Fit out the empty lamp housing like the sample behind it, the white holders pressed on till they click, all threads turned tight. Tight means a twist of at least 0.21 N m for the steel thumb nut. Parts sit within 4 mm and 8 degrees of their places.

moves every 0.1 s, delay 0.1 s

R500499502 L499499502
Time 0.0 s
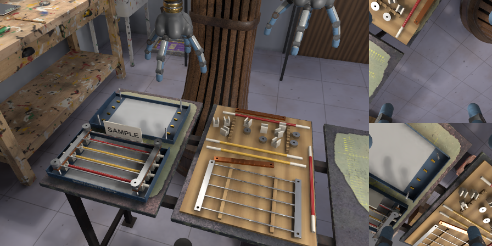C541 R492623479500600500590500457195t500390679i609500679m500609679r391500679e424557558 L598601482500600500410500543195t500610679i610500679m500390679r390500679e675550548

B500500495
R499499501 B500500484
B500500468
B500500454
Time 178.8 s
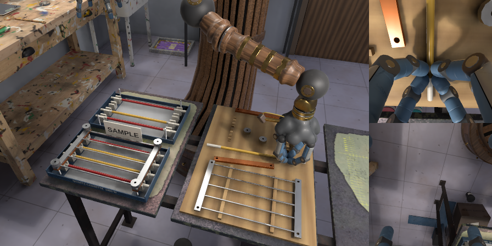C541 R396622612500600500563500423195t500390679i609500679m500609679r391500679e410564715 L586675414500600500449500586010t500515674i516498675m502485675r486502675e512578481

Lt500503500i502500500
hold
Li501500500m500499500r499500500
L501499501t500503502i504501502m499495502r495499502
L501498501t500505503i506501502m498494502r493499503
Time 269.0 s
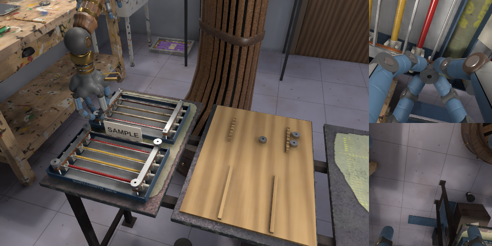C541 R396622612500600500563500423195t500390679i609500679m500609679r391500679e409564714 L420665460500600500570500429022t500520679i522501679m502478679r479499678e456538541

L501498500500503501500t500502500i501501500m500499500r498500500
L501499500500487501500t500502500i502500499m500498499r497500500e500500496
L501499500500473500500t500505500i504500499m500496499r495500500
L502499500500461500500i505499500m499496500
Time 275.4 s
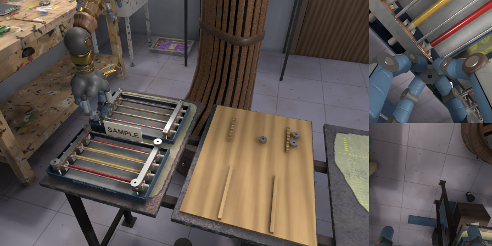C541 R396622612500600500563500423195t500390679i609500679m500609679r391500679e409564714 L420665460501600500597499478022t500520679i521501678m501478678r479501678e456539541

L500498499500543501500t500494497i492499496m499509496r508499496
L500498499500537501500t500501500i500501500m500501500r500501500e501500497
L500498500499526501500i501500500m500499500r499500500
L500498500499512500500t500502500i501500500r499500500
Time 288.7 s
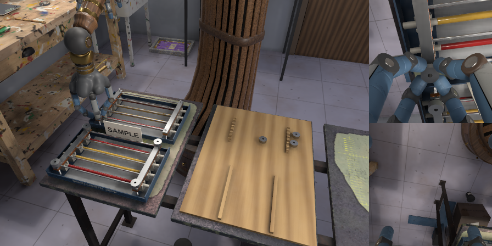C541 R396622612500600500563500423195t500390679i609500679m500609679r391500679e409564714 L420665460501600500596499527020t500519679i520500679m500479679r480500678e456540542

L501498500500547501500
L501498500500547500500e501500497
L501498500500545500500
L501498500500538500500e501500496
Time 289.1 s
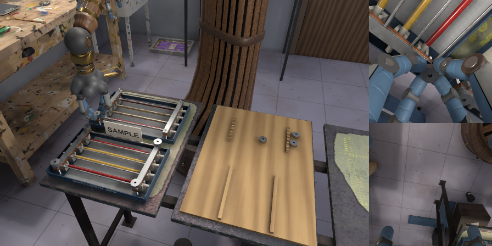C541 R396622612500600500563500423195t500390679i609500679m500609679r391500679e409565714 L420665460500600500590500457020t500519679i520500678m500479679r480500678e456539541

L501498500500528500500
L501498500500514501500
L501498500500504501500
hold
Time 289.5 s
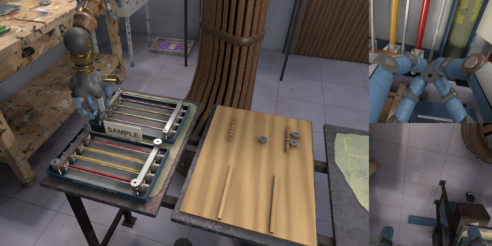C541 R396622612500600500563500423195t500390679i609500679m500609679r391500679e410564715 L420665460500600500565500424020t500519679i520500679m500479679r480500678e456538541

Lt500488494i485502492m501517491r515499492
Lt500492496i491502495m500510495r509499495
L501499500t500499499i498500499m500502499r502500499
Lt500501500i501500500m500499500r499500500
L502498500t500501500i501500500m500499500r499500500
L502497500t500501500i501500500m500498500r498500500
L501494500t500502499i502500499m500498499r498500499
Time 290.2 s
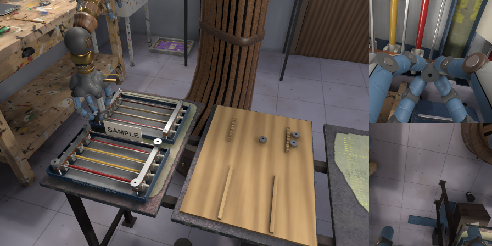C541 R396622612500600500563500423195t500390679i609500679m500609679r391500679e410564715 L420664460500600500564500424024t500521680i522500679m500477680r478500679e456538541

L501490500t500507499i505500499m500495499r494500499
L502484500t500505499i505500500m500496500r496500500
L504481500500499500500t500503500
L508485500500495500500t500503500i504500500m500497500r496500501e498489502
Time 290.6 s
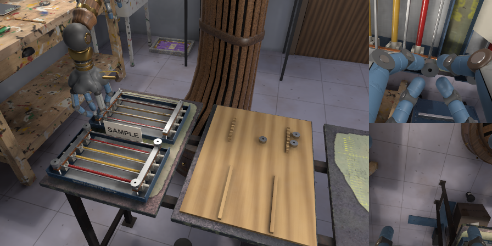C541 R396622612500600500563500423195t500390679i609500679m500609679r391500679e409564715 L420660460500600500564500423034t500527679i526500678m500474679r474500678e455536542

L515491498500489500500i502500500m500497500e499492501
L526496496500481500500e499495501
L536498495500473500500e499495501
L547500495500465499500e499495498
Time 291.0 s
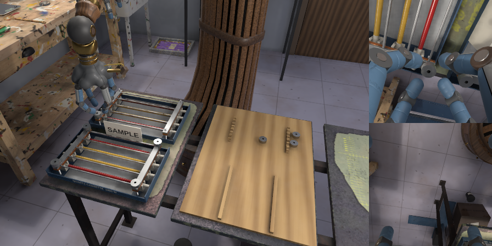C541 R396622612500600500563500423195t500390679i609500679m500609679r391500679e409564714 L426656459500600500576500435039t500530679i529500678m500471679r470500679e454531544

L555499494500460499500e500494497
L561499493500457500500e500495493
L563499492501456500500e501495488
L564500491501456500500e502496483
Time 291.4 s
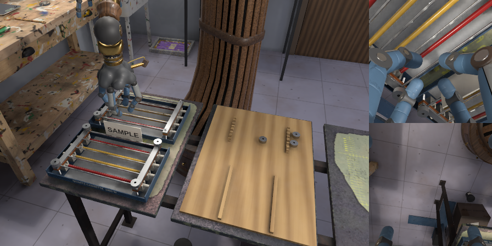C541 R396623612500600500563500423195t500390679i609500679m500609679r391500679e409565714 L452656457500600499600500497040t500530679i529500679m500470679r470500679e454526542

L562499491500456500500e503495479
L562501491500456499500e504496476
L562500491501456499500e506498471
L563499490501456499500e507497469
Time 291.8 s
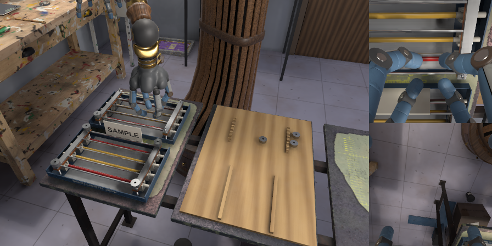C541 R396622612500600500563500423195t500390679i609500679m500609679r391500679e409564714 L475656453500600499584501554040t500530679i529500679m500470679r470500679e455524535

L563499490500455500500e510498464
L562499490500455500500e512498462
L562499489500456500500e515498459
L562500489500456499500e518499457
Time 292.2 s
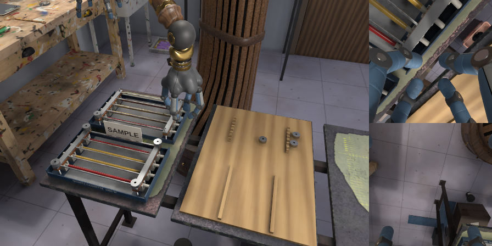C541 R396622612500600500563500423195t500390679i609500679m500609679r391500679e409565715 L502656449500600500531500595040t500530679i529500679m500470679r470500679e459522520

L562500488500456499500e522498454
L562500488500456500500e526498452
L561500488500456500500e530500452
L561502488501456500500e533502453
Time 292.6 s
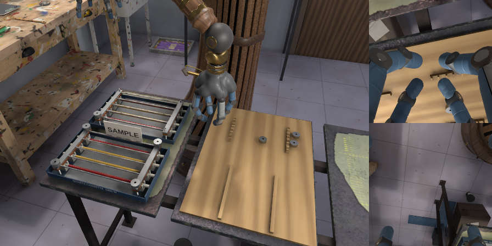C541 R396622612500600500563500423195t500390679i609500679m500609679r391500679e410564715 L529656444500600500465500594040t500530679i529500679m500470679r470500679e469521499

L560503488500456500500e536501454
L558506488500457500500e538503457
L552507489500461500500e538504462
L543507491500467499500e531506472
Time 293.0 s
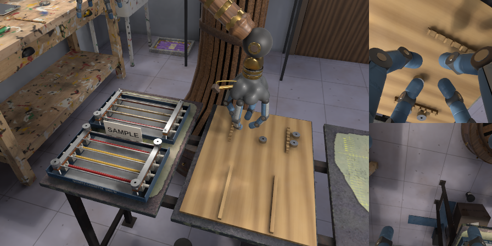C541 R396622612500600500563500423195t500390679i609500679m500609679r391500679e410565715 L555658439500600500414499551040t500530679i529500679m500470679r470500679e485522479

L533507493500475499500e518515486
L521504495499483500500e508520496
L512502498499490500500
hold
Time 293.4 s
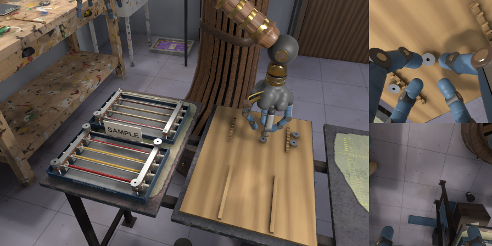C541 R396622612500600500563500423195t500390679i609500679m500609679r391500679e410564715 L570661436499600501401499513040t500530679i529500679m500470679r470500679e495527470

hold
L501500501500500500500
hold
hold
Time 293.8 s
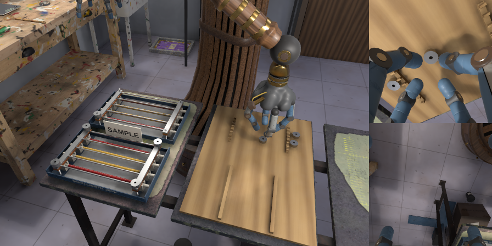C541 R396622612500600500563500423195t500390679i609500679m500609679r391500679e410564715 L571661436500600500400500510040t500530679i529500679m500470679r470500679e496528470

hold
hold
L500500501
hold
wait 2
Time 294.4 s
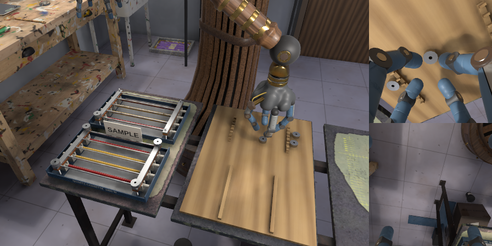C541 R396622612500600500563500423195t500390679i609500679m500609679r391500679e410564715 L571661436500600500400500510040t500530679i529500679m500470679r470500679e496528470

L500502501
L500504501500499500500
L500508501
L501512500500499500500
L501517500
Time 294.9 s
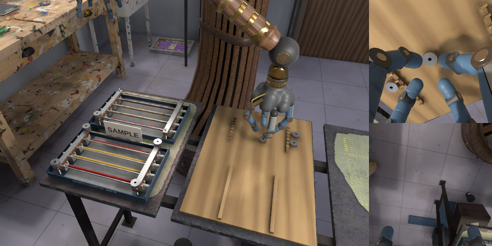C541 R396622612500600500563500423195t500390679i609500679m500609679r391500679e410564715 L570664436500600500400500509040t500530679i529500679m500470679r470500679e496531470

L501520500
L501519501
L501515501e499517505
L501510501e496518508
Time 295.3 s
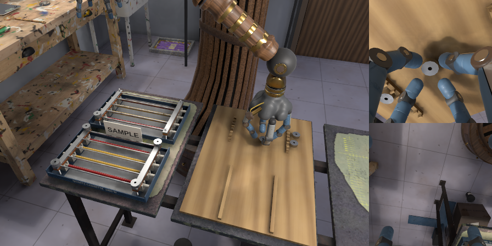C541 R396622612500600500563500423195t500390679i609500679m500609679r391500679e410564715 L570671436500600501400500508040t500530679i529500679m500470679r470500679e498536470

L500505501t500497500i498500500m500503500r503500500e495514508
L500503501t500495500i496500500m500505500r505500500e497508505
L501502500t500495500i496500500m500505500r505500500e499504502
Lt500495500i495500500m500505500r506500500
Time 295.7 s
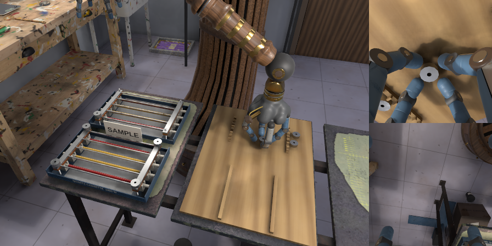C541 R396622612500600500563500423195t500390679i609500679m500609679r391500679e410564715 L570674436500600501400500508035t500527679i528500679m500472679r472500679e496542473

L501500500t500495500i495500500m500505500r506500500
Lt500495500i495500500m500505500r506500500
Lt500499500i499500500m500501500r506500500
Lt500497498i495500497m500506497r505500497
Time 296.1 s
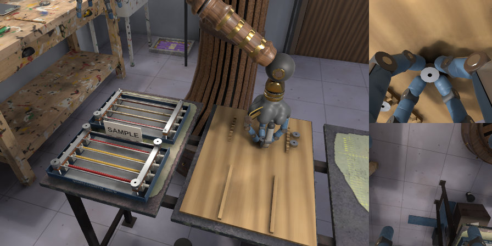C541 R396622612500600500563500423195t500390679i609500679m500609679r391500679e410565715 L570675436500600500400500508025t500522679i523500679m500477680r478500680e496542473

Lt500491495i487500493m500513493r512500493
L501500500t500487493i481500490m500519489r518500489
L501495500m500518490r517500490
L501489500t500489494
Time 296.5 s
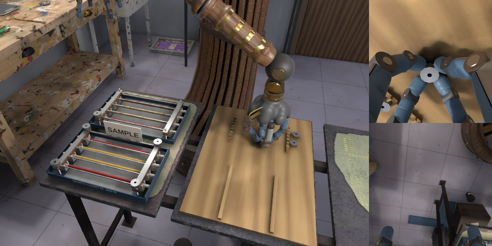C541 R396622612500600500563500423195t500390679i609500679m500609679r391500679e409565715 L570675436500600500400500508022t500520678i522500679m500479678r480500678e496541473

L501480501m500517491r516500491
L500472501500499500500
L496468503500498500500e489475503
L491469506500497500500t500488493i480500489m500519490r517500490e486473506
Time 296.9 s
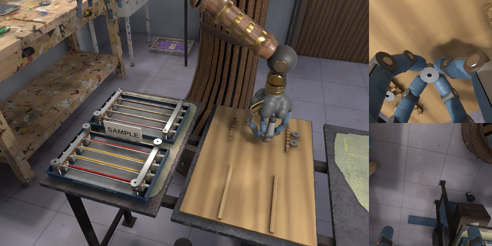C541 R396622612500600500563500423195t500390679i609500679m500609679r391500679e409564715 L570667436500600500400500508022t500520678i522500679m500479678r481500678e494537474

L481476510500497500500t500487493m500520489r518500490e482477512
L472486514500497500500i479499488e477482519
L462493519501495500500e473483525
L455498523501494500500e470485531
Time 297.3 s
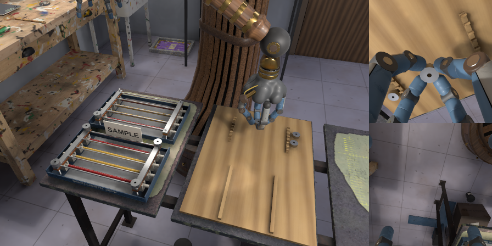C541 R396622612500600500563500423195t500390679i609500679m500609679r391500679e409565715 L562656440500600499400500503022t500520678i522500678m500479678r481500678e486527479

L451500524500493500500e470484534
L451500525500491500500e469493541
L452499525501491500500e468498547
L452500524501491501500e470502550
